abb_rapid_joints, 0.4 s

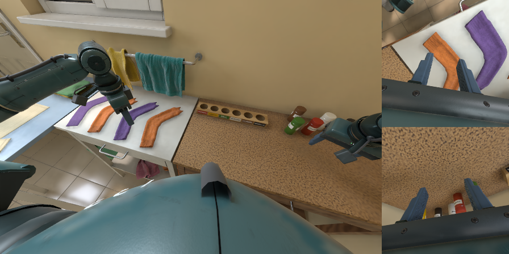R joints 75 88 -77 130 -111 84 -103, 375 -391 917, 28 -18 -94, 55 83 0, 66. L joints 71 64 -63 117 87 -102 5, 400 287 934, 0 0 -100, 71 70 0, 43. Torso joints 348. Base. Camera 106 11 1272, 64 9 -76, 14 -99 0
T_ROB_R: MoveAbsJ [74.9,88.2,-76.9,130.1,-110.8,83.8,-103.4], vmax, fine, tool0;
T_ROB_R: g_MoveTo 66.0;
T_ROB_L: MoveAbsJ [70.6,64.3,-63.1,116.7,86.5,-101.6,4.8], vmax, fine, tool0;
T_ROB_L: g_MoveTo 42.9;
Set_torso [347.8];
Set_base [0.0,0.0,0.0];

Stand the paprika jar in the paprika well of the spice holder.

T_ROB_R: MoveAbsJ [74.9,88.4,-76.9,130.1,-110.8,83.7,-103.5], vmax, fine, tool0;
T_ROB_L: MoveAbsJ [70.6,64.2,-63.1,116.8,86.5,-101.7,4.9], vmax, fine, tool0;
Set_base [11.7,0.8,1.3];
